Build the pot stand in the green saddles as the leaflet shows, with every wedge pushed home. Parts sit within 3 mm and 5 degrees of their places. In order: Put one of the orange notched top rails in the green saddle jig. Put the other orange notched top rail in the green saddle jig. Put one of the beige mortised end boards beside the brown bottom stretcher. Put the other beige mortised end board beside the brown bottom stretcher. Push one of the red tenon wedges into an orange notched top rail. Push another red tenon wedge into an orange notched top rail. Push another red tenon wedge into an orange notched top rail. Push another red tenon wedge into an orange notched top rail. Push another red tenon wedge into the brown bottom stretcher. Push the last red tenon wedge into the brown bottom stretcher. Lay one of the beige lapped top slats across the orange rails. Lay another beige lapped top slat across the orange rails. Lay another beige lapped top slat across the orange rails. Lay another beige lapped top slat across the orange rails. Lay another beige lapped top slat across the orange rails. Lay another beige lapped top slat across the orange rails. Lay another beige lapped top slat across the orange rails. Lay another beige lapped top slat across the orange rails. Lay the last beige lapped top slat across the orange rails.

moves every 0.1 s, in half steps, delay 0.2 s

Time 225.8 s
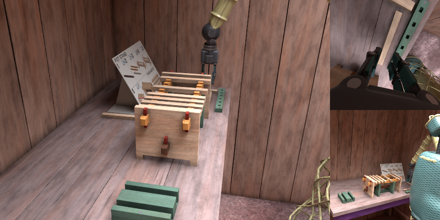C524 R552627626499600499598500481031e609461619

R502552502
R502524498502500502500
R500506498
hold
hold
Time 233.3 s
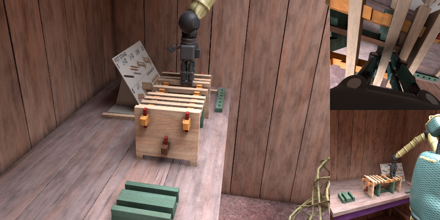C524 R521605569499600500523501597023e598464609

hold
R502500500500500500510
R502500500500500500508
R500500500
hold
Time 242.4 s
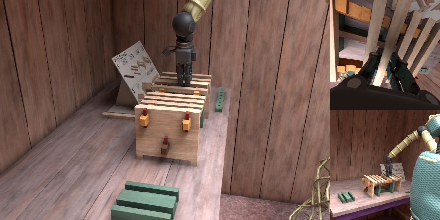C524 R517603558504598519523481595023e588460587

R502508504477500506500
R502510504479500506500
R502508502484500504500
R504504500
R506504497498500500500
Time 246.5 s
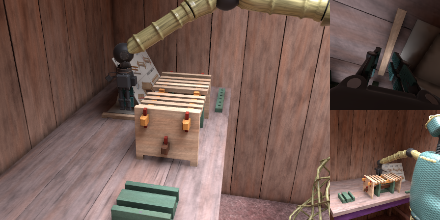C524 R455641579501600499521500598031e561527590

hold
R500498500
R501506506
R503518514
R503530514
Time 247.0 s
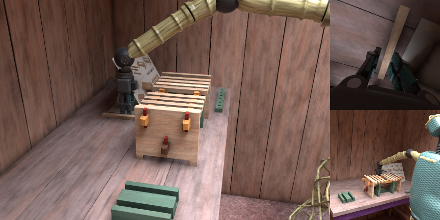C524 R455642579500600500521500598031e560528590

R501534506
R500528500
hold
R500500500
hold
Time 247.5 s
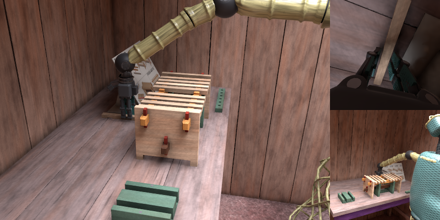C524 R456649581500600500521500598031e560533590

hold
R500500498500500500469
hold
hold
hold
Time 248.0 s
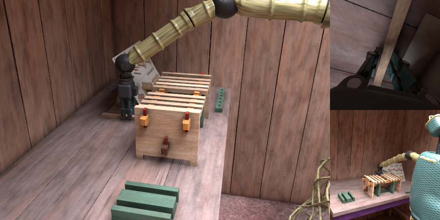C524 R456649581500600500521500598028e560533590

hold
hold
R502484500
R500460500
R500430500e510454515
R502408500e514440517
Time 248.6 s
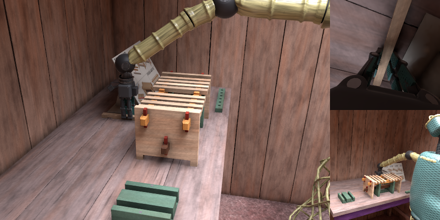C524 R456647581500600500521500598023e560530591

R500394500e515430513
R500390496e515430507
R503392494e517432508
R507392493e521430508
R515394488502500500500e523426506
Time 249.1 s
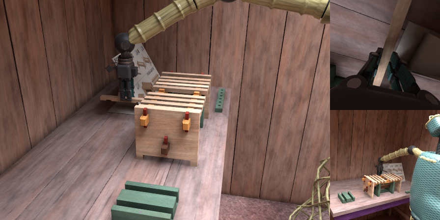C524 R456622580499600500521500598023e565511594

R522396482504500498500e526424503
R535404472504500498500
R548416461504500498500
R563438449506500497500
R575460442508502497500
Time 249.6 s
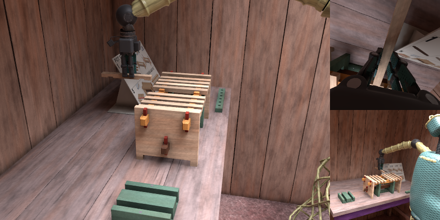C524 R461597577500600502521498598023e571494596

R582480435508502495500e530432483
R584490433508502495500e526442481
R586498435510502495500e525444473
R584500435508500497500e521446466
R586504433508500497500e518450462
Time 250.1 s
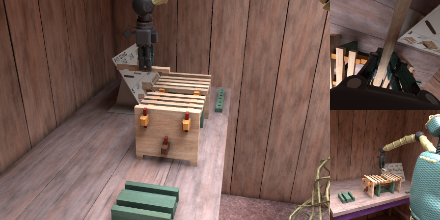C524 R483587560501600509522491597023e581470590

R584510433508502497500e514456456
R580522438508502495500e507466453
R575534442508502495500e499478452
R560544454
R535548472502500498500
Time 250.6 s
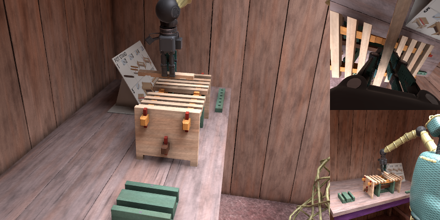C524 R503590544503599516523484596023e585460581

R515536488
R504518498500500500500
hold
R502498498
hold
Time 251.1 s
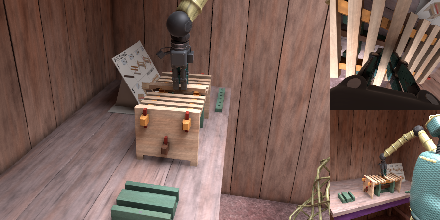C524 R512599538505598519523481595023e582460574

hold
hold
R500500500
hold
hold
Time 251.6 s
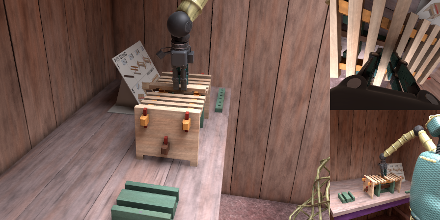C524 R512599538504598519523481595023e582460574

R500502500
R500506500
R500510498
R500510498
R500510498
R500506498
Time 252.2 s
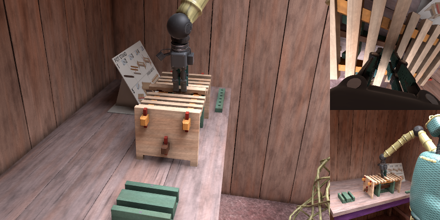C524 R512601537504598519523481595023e581461574

R500502498498500500500
R502504500488500503500
R502506504481500506500e513514565
R503508506477500506500
R501510506476500504500
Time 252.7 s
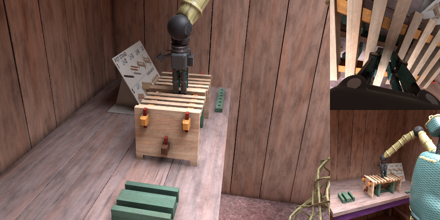C524 R512603538502599511524488596023e582463580

R502508502482500504500
R504504500
R506504497
R506504497
hold
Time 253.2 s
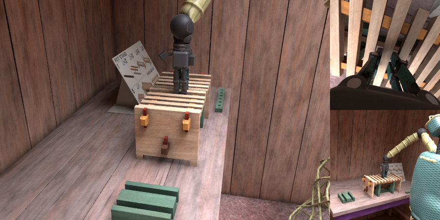C524 R513604538500600499524501597023e585466590

R506504499500500500500
R502504500
R500502498
R498504500
hold
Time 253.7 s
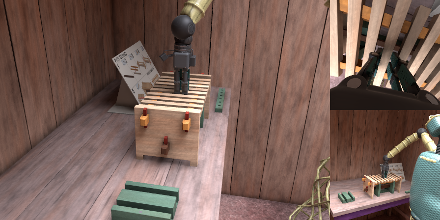C524 R513605538500600500524500597023e584466590

R500500500
hold
R500500500500500500510
R500500500500500500508
hold
hold
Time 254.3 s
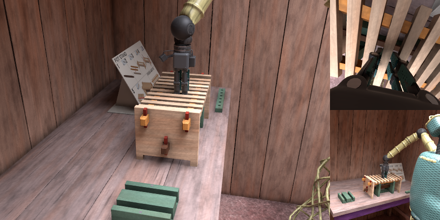C524 R513605538500600500524500597025e584466590

hold
R500484498
R500462498
R500448500
R502448500e521480512
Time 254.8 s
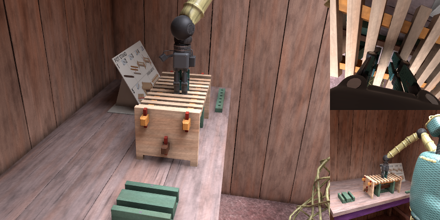C524 R513604538500600500524500597031e585466590

R500464498e515488511
R498486498
hold
R500500500
hold
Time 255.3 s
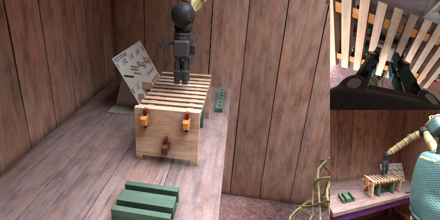C524 R513594538500600500524500597031e589461592

hold
hold
R502500498
hold
hold
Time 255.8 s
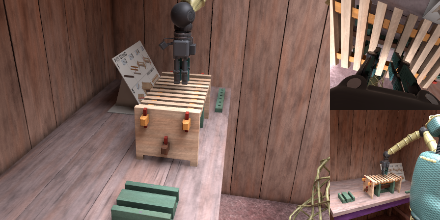C524 R513594538500600500524500597031e589461592

hold
R506478499500500500540
R514454497500500500540
R523430494500500500540e539462510
R527420491500500500540e546460513
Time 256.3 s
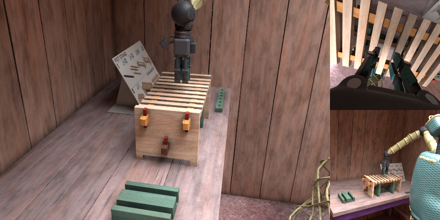C524 R514589538500600500524500597057e592458592

R521430494500502500536e541466512
R514452497
R506476497
hold
hold
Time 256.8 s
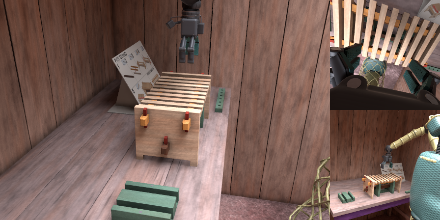C524 R519574537499600500524501597112e601450595

R500500500
hold
hold
hold
hold
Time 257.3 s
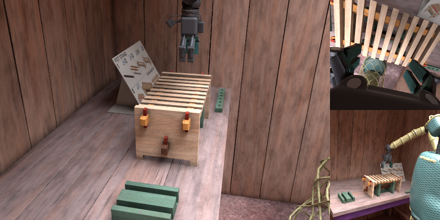C524 R519574537500600500524501597112e601450595

hold
hold
hold
hold
hold
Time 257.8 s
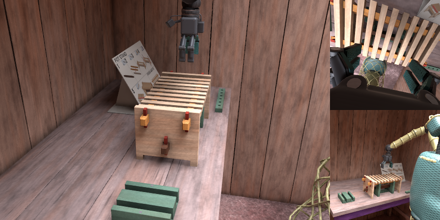C524 R519574537500600500524500597112e601450595

done
